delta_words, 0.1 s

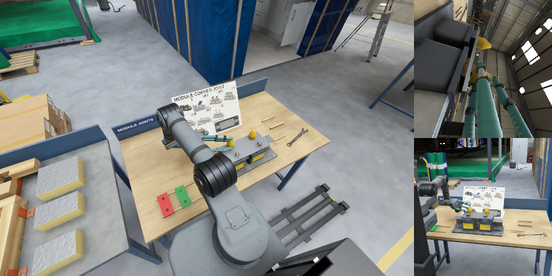R 114 662 544, 100 0 -2, 2 -49 87, 46. Base. Camera 1637, 0 76 66, 100 0 0

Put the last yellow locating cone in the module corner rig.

R right 1 away 1 tipnear 1 open 16 B500500500
